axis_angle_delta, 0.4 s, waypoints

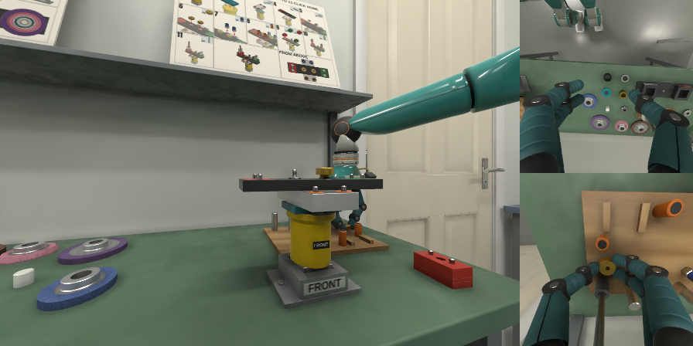R 535 -370 30, 0 0 -100, 5 100 0, 16, tips 0 -18 145, 12 16 147, -12 16 146. L 320 210 233, 0 -1 -100, 4 100 -1, 64, tips 0 41 145, 12 -40 147, -12 -40 147. Base. Head -18 0. Camera 185 -28 159, 95 -31 0, -31 -95 0

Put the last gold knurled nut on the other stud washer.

right position: -2.0 1.5 5.4; rotation: 0.00 0.00 1.00 18.5; gripper: 0.2; thumb: 0.0 0.8 -0.2; index: 0.0 -0.7 -0.2; middle: 0.0 -0.5 -0.1
left position: 0.0 0.0 0.0; thumb: 0.0 0.0 0.0; index: 0.0 0.1 0.0; middle: 0.0 0.1 0.0
base: 0.0 0.0 0.0
head: 0.1 0.0
